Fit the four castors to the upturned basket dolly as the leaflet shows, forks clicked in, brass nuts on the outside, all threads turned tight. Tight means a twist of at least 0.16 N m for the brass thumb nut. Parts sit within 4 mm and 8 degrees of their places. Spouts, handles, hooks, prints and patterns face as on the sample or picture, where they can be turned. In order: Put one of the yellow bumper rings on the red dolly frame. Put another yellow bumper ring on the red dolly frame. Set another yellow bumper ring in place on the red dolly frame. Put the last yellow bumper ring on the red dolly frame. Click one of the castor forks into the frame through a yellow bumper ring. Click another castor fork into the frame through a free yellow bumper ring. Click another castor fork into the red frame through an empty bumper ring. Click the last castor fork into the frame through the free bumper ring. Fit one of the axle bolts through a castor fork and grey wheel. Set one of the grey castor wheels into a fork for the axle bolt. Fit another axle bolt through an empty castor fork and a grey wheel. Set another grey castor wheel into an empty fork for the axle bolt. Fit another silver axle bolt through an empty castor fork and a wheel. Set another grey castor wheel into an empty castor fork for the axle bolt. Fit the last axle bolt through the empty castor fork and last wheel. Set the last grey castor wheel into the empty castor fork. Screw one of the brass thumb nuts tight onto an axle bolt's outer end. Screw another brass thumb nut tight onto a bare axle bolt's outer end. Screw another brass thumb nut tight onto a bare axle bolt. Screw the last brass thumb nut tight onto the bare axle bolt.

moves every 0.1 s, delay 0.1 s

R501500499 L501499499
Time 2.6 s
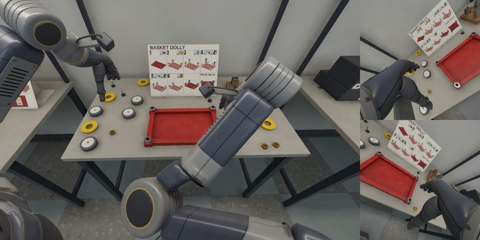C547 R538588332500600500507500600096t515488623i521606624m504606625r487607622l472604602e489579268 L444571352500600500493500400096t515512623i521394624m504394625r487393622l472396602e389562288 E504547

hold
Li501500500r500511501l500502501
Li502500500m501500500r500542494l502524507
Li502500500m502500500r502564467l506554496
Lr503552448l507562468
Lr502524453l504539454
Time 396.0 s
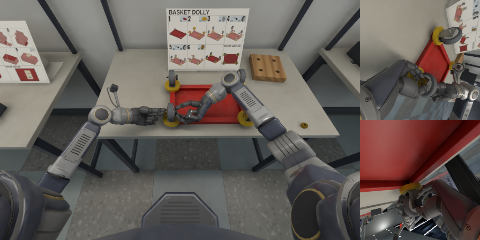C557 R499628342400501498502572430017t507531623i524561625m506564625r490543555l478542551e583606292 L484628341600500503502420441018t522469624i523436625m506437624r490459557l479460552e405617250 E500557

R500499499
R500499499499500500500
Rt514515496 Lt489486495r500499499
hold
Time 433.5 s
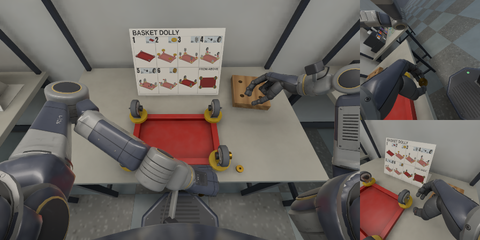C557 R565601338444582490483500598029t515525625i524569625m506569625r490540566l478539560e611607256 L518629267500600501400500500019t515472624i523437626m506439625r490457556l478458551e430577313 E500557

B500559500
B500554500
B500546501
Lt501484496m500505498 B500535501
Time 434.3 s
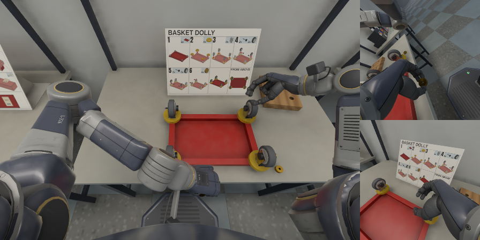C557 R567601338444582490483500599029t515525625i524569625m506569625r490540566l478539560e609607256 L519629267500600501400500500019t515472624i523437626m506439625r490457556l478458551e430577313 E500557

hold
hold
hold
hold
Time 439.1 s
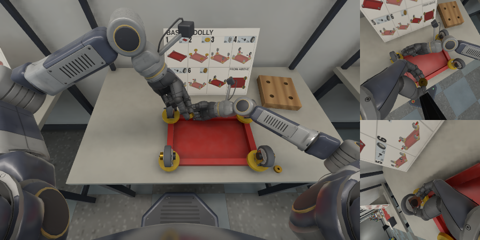C557 R506627346400500499499586550031t514524625i524570625m506570625r490540566l478539560e611593276 L506586311544564437487435425019t514471624i523437626m506439625r490457556l478458551e407562306 E500557

R499501499 L490500514490485499500
L489501513490485498500
L488501513489485498500
L487501513489486498500
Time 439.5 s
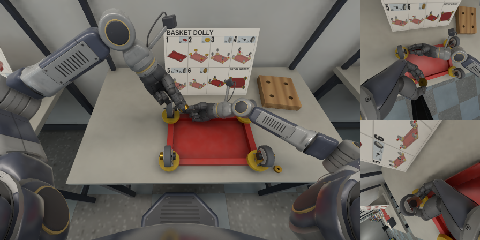C557 R505628346400500499500587550031t514524625i524570625m506570625r490540566l478539560e610593276 L502586318560553440502424435019t514471624i523437626m506439625r490457556l478458551e404565303 E500557

L486501513489486498500
L486501513489485498500e489505490
L487500513489485497500e491504491
L487500513489486497500
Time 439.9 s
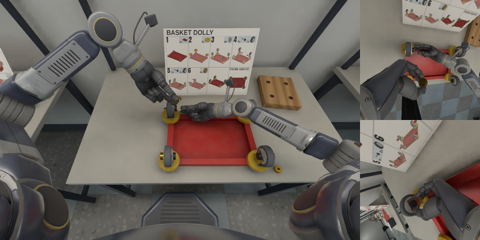C557 R505628346400500499500587550031t514524625i524570625m506570625r490540566l478539560e610593276 L497587325574541447512414451019t514471624i523437626m506439625r490457556l478458551e399568299 E500557

R500499499 L486502512489486497500
L486506512489485497500
L485511512489485497500
L484519512489486496500
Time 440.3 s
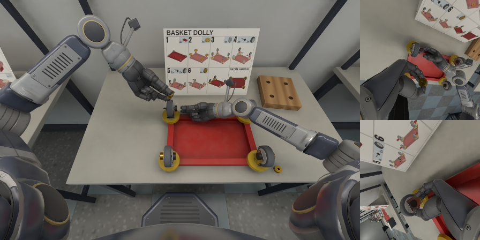C557 R505628346400500499500587550031t514524625i524570625m506570625r490540566l478539560e610593276 L491588331586529459516406470019t514471624i523437626m506439625r490457556l478458551e396572294 E500557

L483527512488487495500
L482533511488487495500e494523482
L481536511489486495500e495524480
L481538511489486494500e498526480
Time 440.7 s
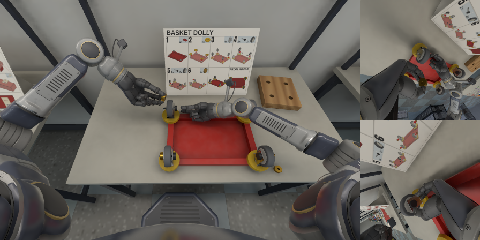C557 R505628346400500499500587550031t514524625i524570625m506570625r490540566l478539560e610593276 L484600337595516473513401490019t514471624i523437626m506439625r490457556l478458551e393581287 E500557

L482539510489487494500e501524483
L483538510489487495500
L485536510490488496500
L490532507492490497500
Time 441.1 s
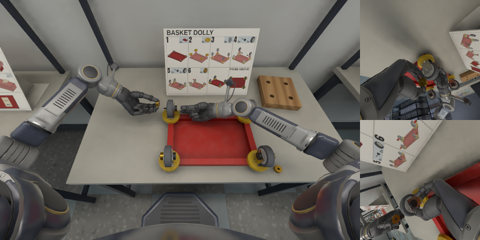C557 R505628346400500499500587550031t514524625i524570625m506570625r490540566l478539560e611593277 L476617343600504491505401509019t514471624i523437626m506438625r490457556l478458551e393592279 E500557

L494527505494493497500
L499518502496496499500t503485496m500505498
L502510500499498500500
hold
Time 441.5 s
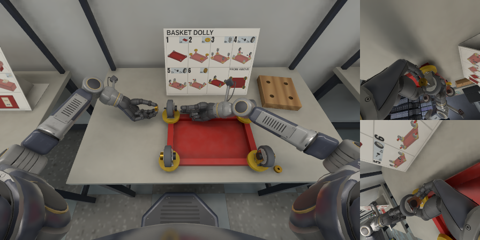C557 R505628346400500499500587550031t514524625i524570625m506570625r490540566l478539560e611593277 L474627346600500500500402518019t515471624i523437626m506439625r490457556l478458551e395598276 E500557

L500500499500500500500
L500499499
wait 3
R501499499 L501499499
hold
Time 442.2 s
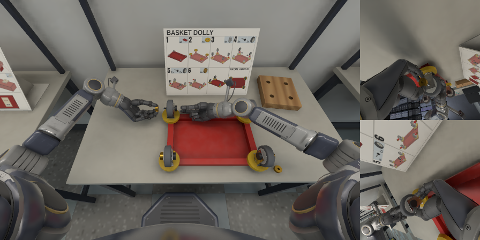C557 R505628346400500499500587550031t514524625i524570625m506570625r490540566l478539560e610593277 L474628346600500501500402517019t515471624i523437626m506439625r490457556l478458551e396599275 E500557

L501499499
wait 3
L500499499
hold
hold
R498500500 L502499499
R495500500500501500500 L504499499
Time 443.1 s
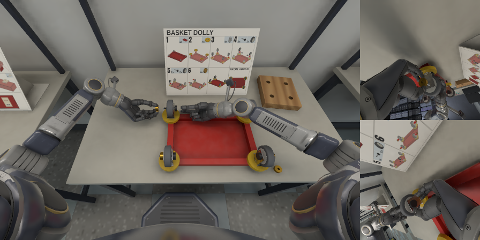C557 R505628346400500499500587550031t514524625i524570625m506570625r490540566l478539560e611593276 L475628346600500501500402517019t515471624i523437626m506439625r490457556l478458551e396599276 E500557

R491499499 L506499499500501501500
R488499499500501500500 L507499500e500495506
R488499500 L506500500
R490499499 L504500499
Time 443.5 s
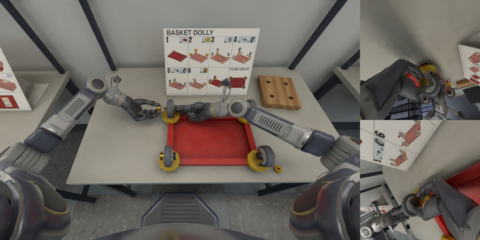C557 R501628346400500501501587550031t514524625i524570625m506570625r490540566l478539560e609592279 L477628346600501500501402517019t515471624i523437626m506439625r490457556l478458551e396598277 E500557

R493499499
R496500499
R498500499
hold
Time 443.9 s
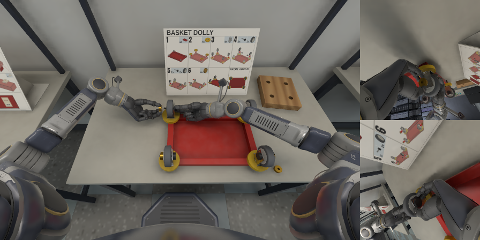C557 R499628346400500501501587550031t514524625i524570625m506570625r490540566l478539560e608592282 L478628346600501500501402518019t515471624i523437626m506439625r490457556l478458551e396598278 E500557

hold
Rt501505500i500496500m500496500
Rt501506500
Ri500495500m500495500
Rt500500499i500495500m500495500
